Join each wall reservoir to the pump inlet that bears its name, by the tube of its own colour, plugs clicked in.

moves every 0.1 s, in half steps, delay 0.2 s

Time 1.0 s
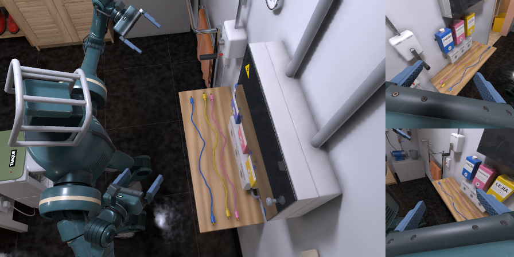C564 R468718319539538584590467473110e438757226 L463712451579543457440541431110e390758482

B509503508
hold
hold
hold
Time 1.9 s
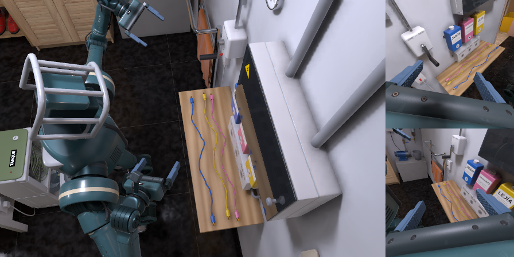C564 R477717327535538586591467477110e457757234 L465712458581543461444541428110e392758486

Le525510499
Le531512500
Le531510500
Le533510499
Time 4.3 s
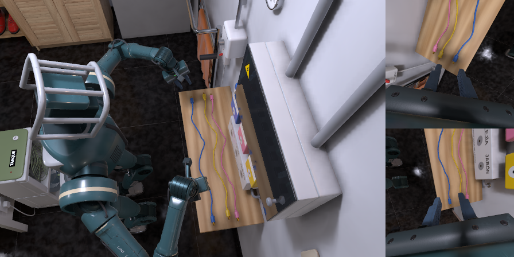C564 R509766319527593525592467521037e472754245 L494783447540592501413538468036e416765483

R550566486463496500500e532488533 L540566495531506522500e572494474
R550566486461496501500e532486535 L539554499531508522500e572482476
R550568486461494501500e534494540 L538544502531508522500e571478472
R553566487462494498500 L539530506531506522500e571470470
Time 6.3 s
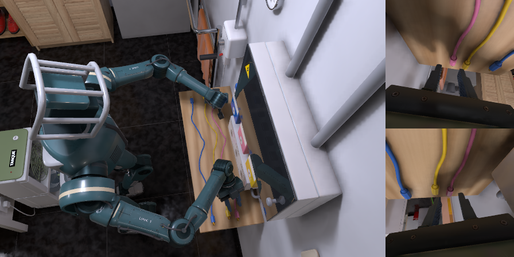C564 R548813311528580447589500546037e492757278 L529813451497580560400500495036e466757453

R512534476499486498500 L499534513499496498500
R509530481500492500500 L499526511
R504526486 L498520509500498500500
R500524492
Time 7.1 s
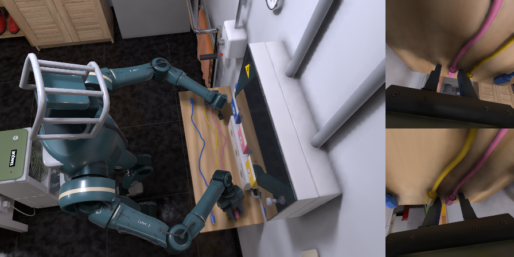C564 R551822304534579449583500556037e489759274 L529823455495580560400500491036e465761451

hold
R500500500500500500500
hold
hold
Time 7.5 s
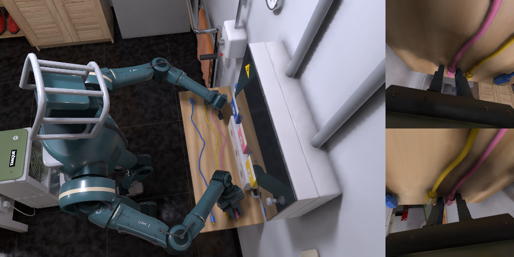C564 R551822304535579449582500557021e489759273 L529822455495580560400500491020e465761451

hold
R498498501 L498498499500502500500
R484484502500496500500 L482484488499508498500
R469464507502492499500 L465468479498516499500
R461448517502484499500 L464462468498526499500
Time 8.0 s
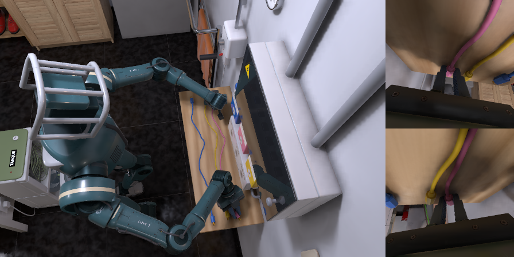C564 R551822305534579449583500556016e489759274 L529822455495580560400500491016e465760452

R465440531504478499500 L475466461498534499500
R471440537504472499500 L486474456498538499500
R476442542504470499500 L492478457495540497500
R483448542504470499500 L496480457495538497500
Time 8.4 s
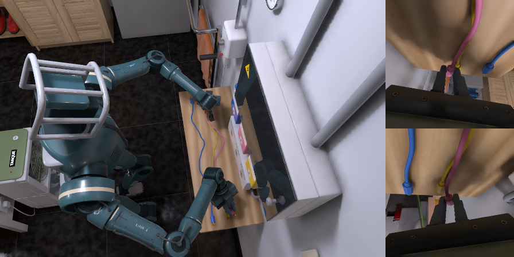C564 R544812308540580455576499565016e488755267 L523815449507581559400502509016e460758461

R485450544506470498500 L499482459497538497500
R487452543506470500500 L501484458497538497500
R490452544506470498500 L503486458497538497500
R490454546504470499500 L504486455495540497500
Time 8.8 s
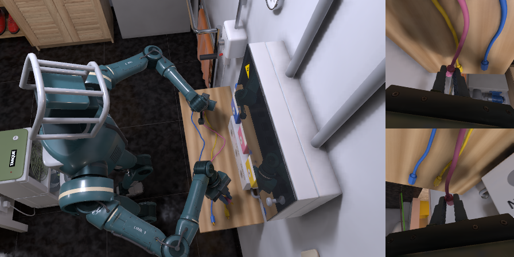C564 R539801317550580467560495580016e488750264 L522811440525582552407505536016e457755465

R490456546504470499500 L504486455495540497500
R492456546506468498500 L505486457495538497500
R492454546506468498500 L505486457497538497500
R492454546506470498500 L504488455497538497500
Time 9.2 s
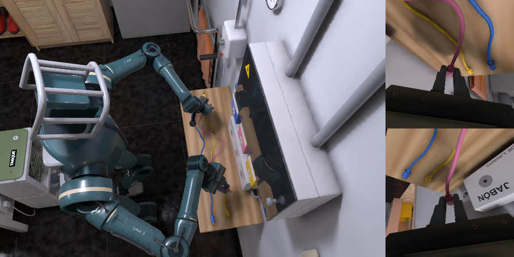C564 R537791326556581482541492591016e488745264 L522808431540582540421508561016e455753467

R493456548506470498500 L506488453496540495500
R493456550506470500500 L507488452495540495500
R496456551504470501500 L507488452495538497500
R498458552504470499500 L509488452497538497500
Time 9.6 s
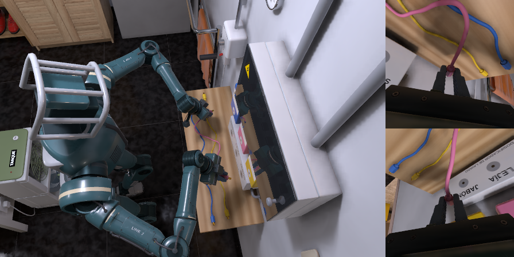C564 R535782336560580498519488597016e488742263 L523805421552581526441512580016e454752469

R500460552506470498500 L511488449497538497500
R501466549506474498500 L513490449497536497500
R505472548504478499500 L516492452497532497500
R510482545502484499500 L521498457498524499500
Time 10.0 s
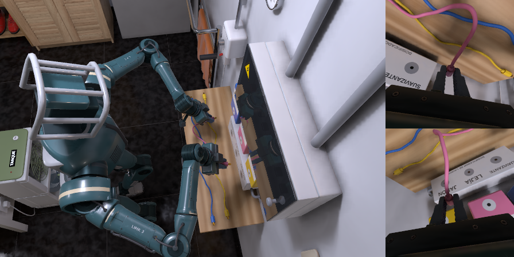C564 R535774346559580511501485599016e490738266 L525803413558581510463515592016e454751470

R514490536502490499500 L525500464498518499500
R510496520 L519500478
R504498507
hold
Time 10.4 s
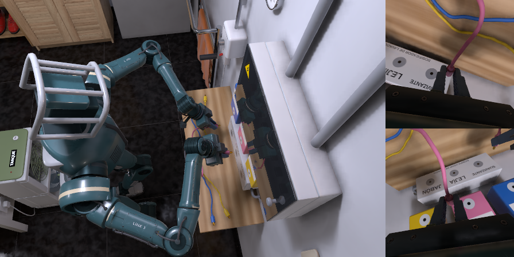C564 R536769356557579522486483597016e492737271 L530802402560580495484517597016e456750467

L500500500
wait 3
R499502498
hold
hold
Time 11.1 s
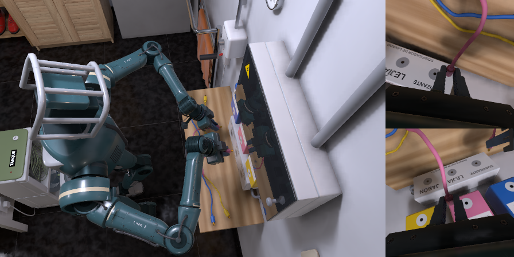C564 R537768357557579523485483597016e492737271 L531802401561579495485518597016e457751466

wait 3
R511498518499498498500 L512500492
R522496533501496496500 L524502483
R524500543 L529504471
R520504542 L528504465501500498500
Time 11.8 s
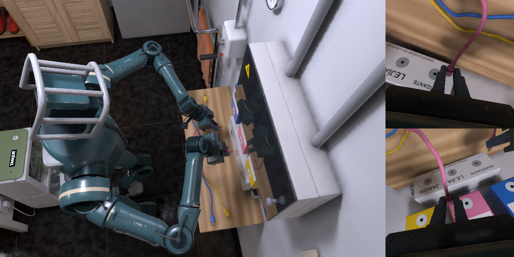C564 R537769357557579523485483597016e493737272 L531802401561579495485518597016e458751466

R517506537 L527504470
R516504527 L524504481
R516502514 L520502490
R516500506 L516500498
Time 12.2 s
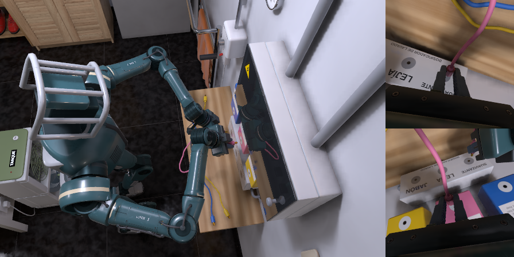C564 R542769366558578524483483597016e495737280 L538803395561579495485517597016e463752459

R513498503 L513498501
R511498503 L511498503
R513498501 L513500503
R513500501 L513500503
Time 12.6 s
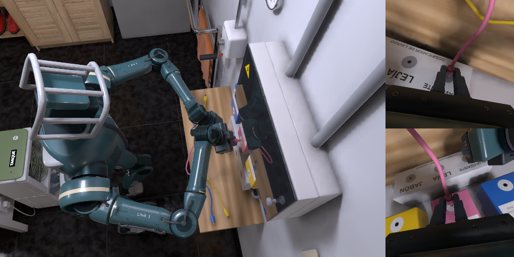C564 R545769368558578524483483597016e496737283 L541803393561579495486517597016e465752457

hold
hold
hold
hold
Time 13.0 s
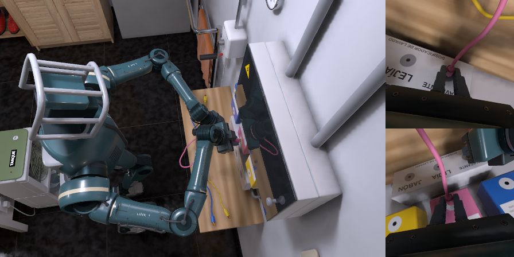C564 R547769368558578524483483597016e496737284 L543803394561579495485517597016e465752456

hold
hold
hold
hold
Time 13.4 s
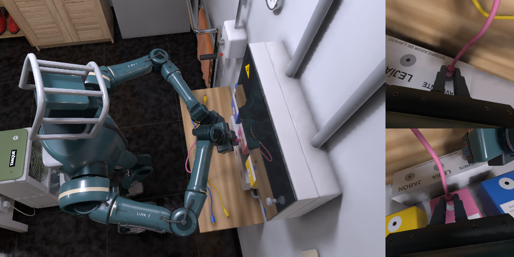C564 R547769368558578524483483597016e496737284 L543803394561579495485517597016e465752456

hold
hold
hold
hold
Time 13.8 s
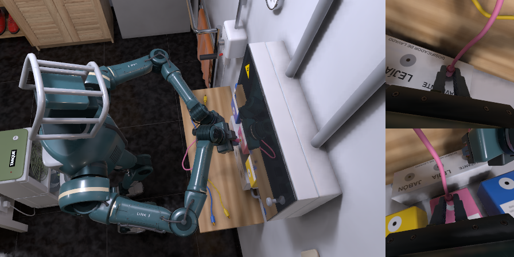C564 R547769368558578524483483597016e496737284 L543803394561579495485517597016e465752456

hold
hold
hold
hold
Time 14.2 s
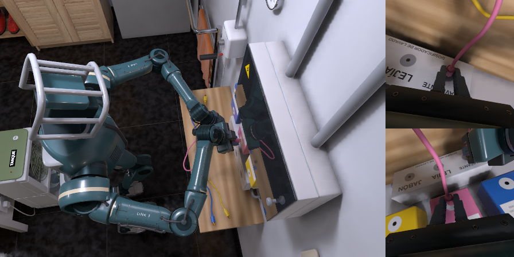C564 R547769368558578524483483597016e496737284 L543803394561579495485517597016e465752456

hold
hold
R511500501501502498500 L511500501499500496500
R516498504501502496500 L515500502
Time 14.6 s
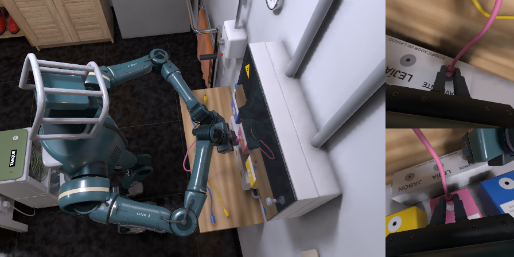C564 R547769368558578524483483597016e496737284 L543803394561579495485517597016e465752456

R518498503501502496500 L518498503
R522496504 L519498503
R524496504 L522498504501498496500
R526498505 L524500504
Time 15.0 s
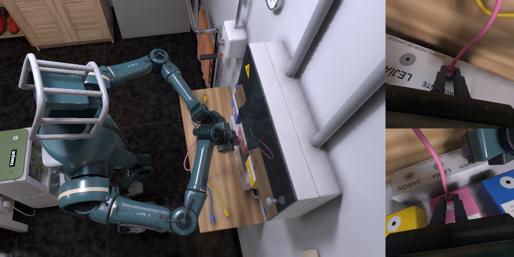C564 R548769369558578523484483597016e496737284 L544803394561579495486518597016e465752456

R519500503
L515502502
hold
hold
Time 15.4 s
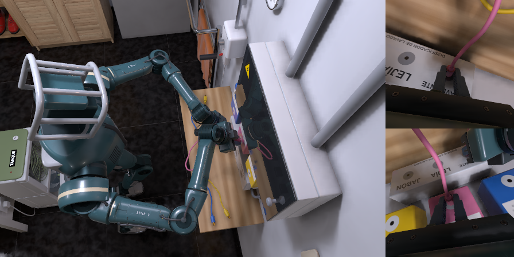C564 R549769369558578523485483597016e496737285 L545803394561579496485517597016e466752455

R507500502 L504500501
R496500501 L496500501
R494500500 L494500500
hold
hold
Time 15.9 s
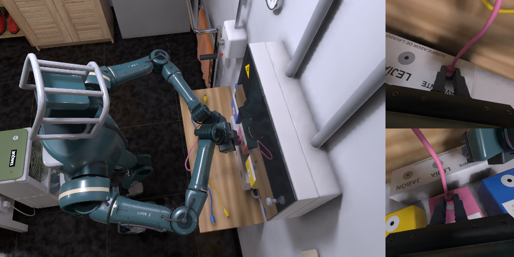C564 R549769369559578523485483597016e496737285 L545803394562578496485518597016e466752456

hold
hold
R496498499500500500519 L496500499501500502520
hold
hold
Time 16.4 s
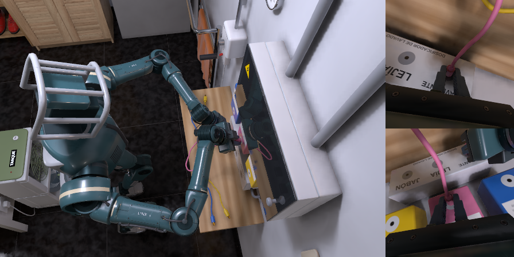C564 R549769369560577523484483597016e496737284 L545803394563577495485518597016e465752456

R498500501
hold
hold
R496498499 L494496502
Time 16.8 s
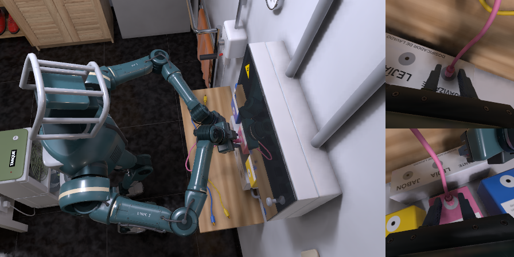C564 R548769369560577523484483597035e496737284 L544803394562578496485517597036e465752456

R474486489 L470484504
R449472473499500502500 L444472509
R434476448 L423476530499500502500
R436492427499504504500 L418490550499496504500
R455516419498518507500 L434504562502484506500
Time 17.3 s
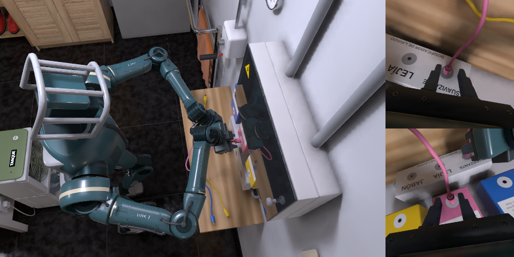C564 R543766366559577523484483597035e495736281 L539800395562578496485517597036e463751459

R472532423498530507500 L453510563502470506500
R485540431495538505500 L469510559502462506500
R490538441495540505500 L475508551502460506500
R494534448495540505500 L477506546502460506500
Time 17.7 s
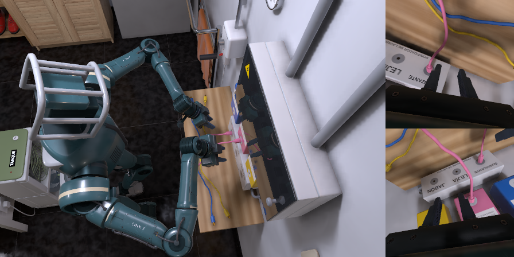C564 R533768351559579516496483598035e491736268 L525800406560580502474517595036e454750469

R492534450497540505500 L479506543502460506500
R493532452497540503500 L482504540502462506500
R494532456497540503500 L482504538504462505500
R495530458495538505500 L482504538504462505500
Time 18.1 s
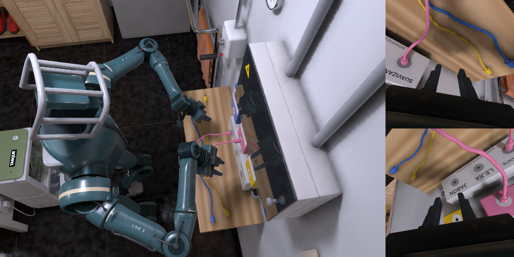C564 R531774341558581500521486597035e490738267 L520801415555582518451515586036e453751470

R495530458495538505500 L482502538501460504500
R493530458497540503500e502504506 L483502536501460504500
R493532458497540503500e503482503 L482502534504462505500
R493532460497538503500e504474507 L482502534504462505500
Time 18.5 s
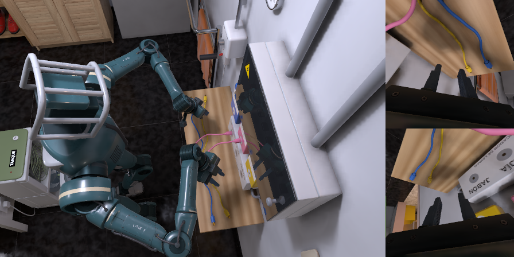C564 R530782330552583479550489586035e490741267 L516802424543583534426511567036e454751469

R493530460497538503500e504472507 L481504534501462504500
R491530461497540505500e505470509 L482504534501460504500e507486496
R491534461497540505500e505474509 L480508533504462505500e512474497
R492536463497538505500e505484509 L482506532504462505500e512470497
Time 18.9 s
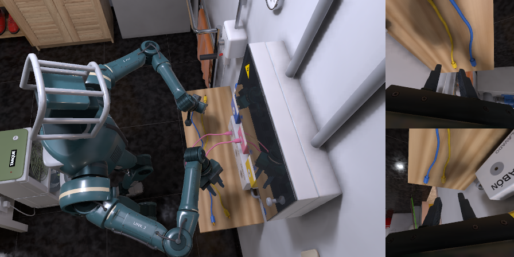C564 R528788322542583464573492568035e491737268 L512802431530584546410508544036e454752468

R492536463497538503500e502498508 L480508533501462504500e506478498
R492540463497538503500e504500507 L481512534501460504500e506480498
R492544463497538503500e502506508 L480514533503462503500e506476498
R492546465497536503500 L483518530503464503500e509474495
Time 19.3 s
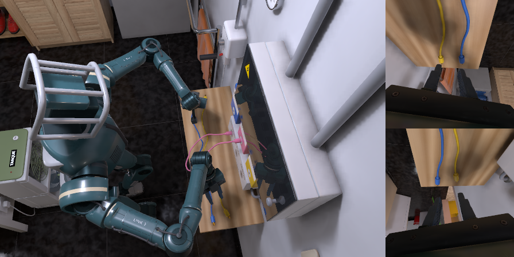C564 R527796314528583452589496545035e492734270 L508804438513584553402504517036e456747468

R491548469497532503500 L484524525501468504500e509486493
R492550479497524503500 L488532518501476504500e505504495
R496546487499516502500 L491536513501484502500e503514495
R498530492 L495526505
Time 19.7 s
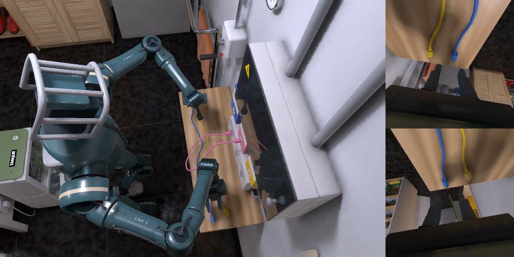C564 R525804307514583445597499523035e492737271 L504807444498583556400502493036e458743467

L499510502
L500500500500500500500
hold
hold
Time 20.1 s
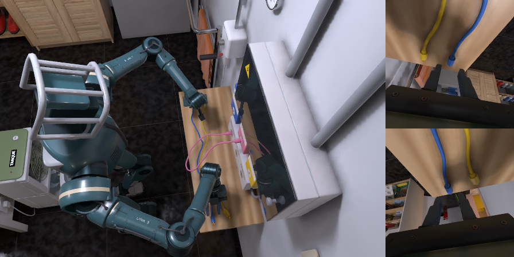C564 R525812305507582443599500513035e492740271 L503813446491583555401500484036e458745467

R500500500
R500514494 L497514505
R501538483500496500500 L494538516
R502552477500494500500 L493552521
R501546481 L497546518498502501500
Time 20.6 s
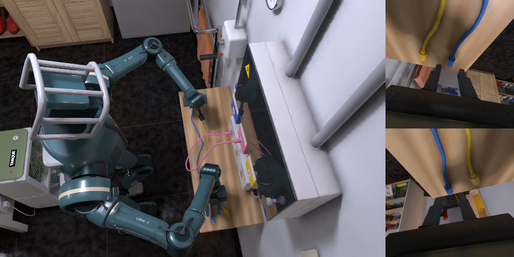C564 R525813304507582444599500513035e492741271 L503813446491583555401500483036e458745467

R501528489 L497528511
R500514494 L498512507
hold
R500500500
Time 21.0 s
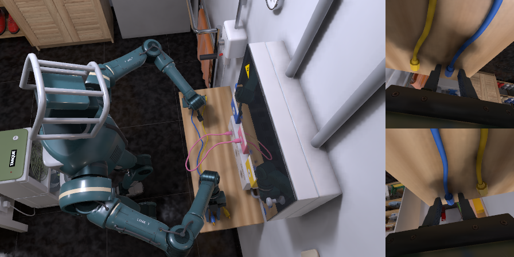C564 R525822300509582444599500516035e491745270 L501823450491583555401500484036e456749467

hold
hold
hold
R501498502
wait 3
R500500500500500500464 L500500500500500500464
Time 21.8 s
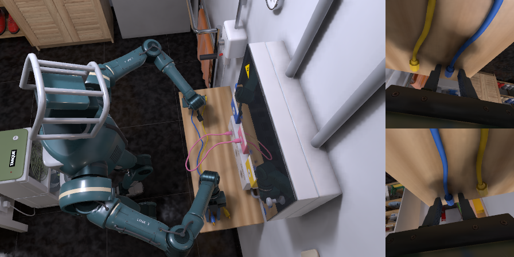C564 R525822300509582444599500516035e491745270 L501823450491583555401500484036e456749468

hold
hold
hold
hold
hold
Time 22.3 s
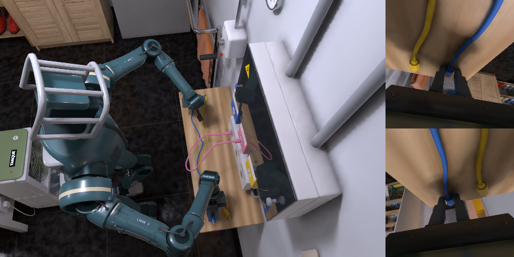C564 R525822300509582444599500516020e491745270 L502823450491583555401500484020e456749468

R501488504500494500500 L503484497500504500500
R505464509502486499500 L508456492499514498500
R510452512503476497500 L514434484499524498500
R511456516503466497500 L517430479497532497500
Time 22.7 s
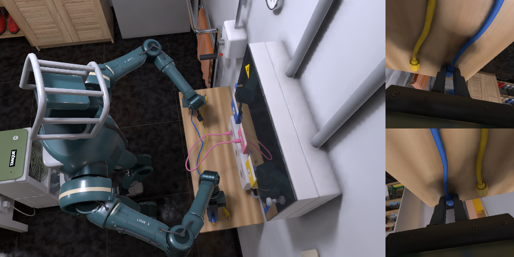C564 R525821301510582444599500517016e491744270 L502822450491583555401500485016e456748468

R514468519504462499500 L520438474497538497500
R514474521504462499500 L522444473497540497500
R514478521503462497500 L522448473497540497500
R513482523505460496500 L523452471497540497500
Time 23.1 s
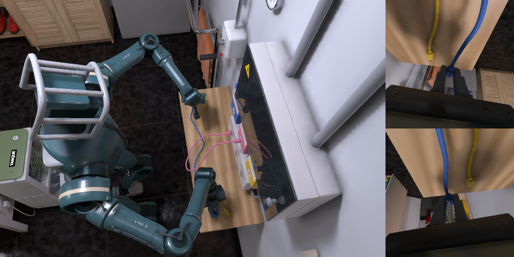C564 R527812304523583450592498538016e490739267 L505808446506584554400502507016e455742470

R513484523505460496500 L521454471497540497500
R513486523506460498500 L521456471497538497500
R513486523504460499500 L521458471497538497500
R513486523503462497500 L521458471497540497500
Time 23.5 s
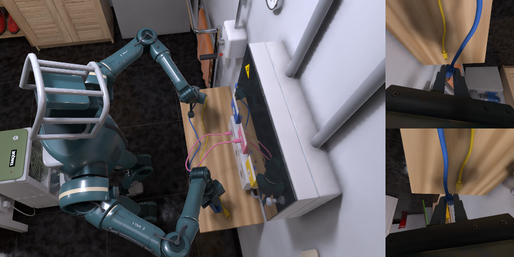C564 R530808309538584461578494563016e489735263 L510798440523585548407505536016e453736472

R511488524505462496500 L521458469497540497500
R511490524505460496500 L521458469495540495500
R511490524506460498500 L520460467495540495500
R511490526504462499500e490490486 L521460469497540497500
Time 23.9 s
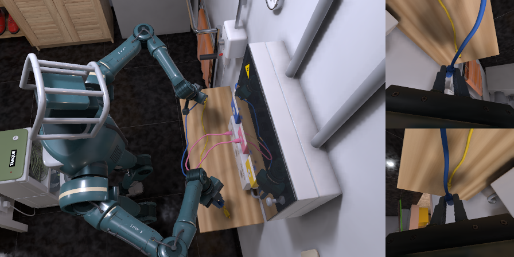C564 R533805314548584475557491582016e486733259 L514789434537585537421508560016e451732474

R512490528503460497500e490488486 L522460467497540497500
R512490528505460496500 L524460466497540497500
R514490529506460498500 L523460464497540497500
R515490531506462498500 L525462464497540497500
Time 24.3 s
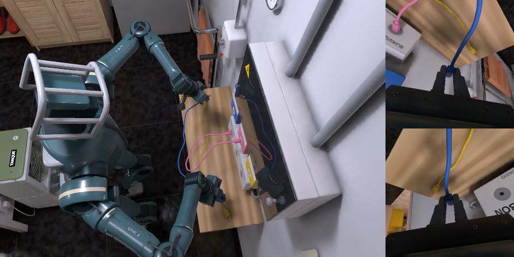C564 R535803319554584493531488594016e484732256 L519780427549585522442512580016e448729475

R517490533505464496500 L527462463495538495500
R518492534503466497500 L529466463495534497500
R520496536503470497500 L531474462497530497500
R523500537502478499500 L536484465499522498500
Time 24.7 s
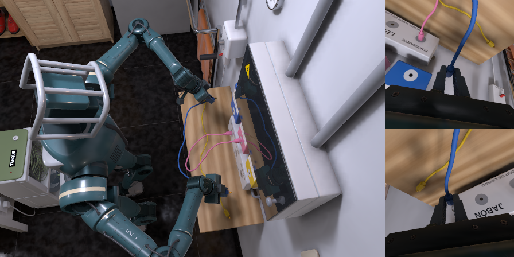C564 R538801325556582511504484599016e482731253 L524772420555583505467516593016e448727476

R518502528502486499500 L528492475499514498500
hold
R503500503 L501500498
L500500500
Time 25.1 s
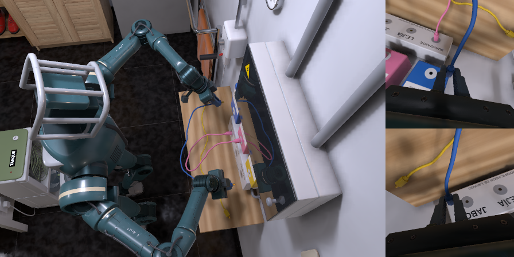C564 R542801333554582522487483598016e484731256 L531768413556583495484517597016e451726472

R500500500
hold
hold
hold
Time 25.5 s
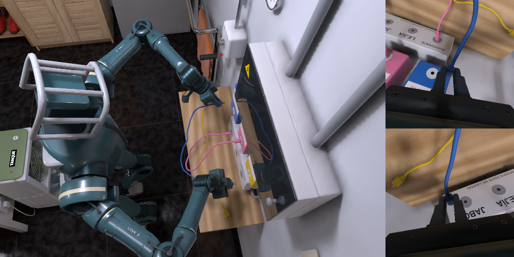C564 R543801333554581522486482597016e484731256 L531768412556582494484518597016e452726472

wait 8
R503504512499500498500 L504502486
R505506526501500496500 L510504470e521490480
R510506537 L518506462
R515506539 L525506462
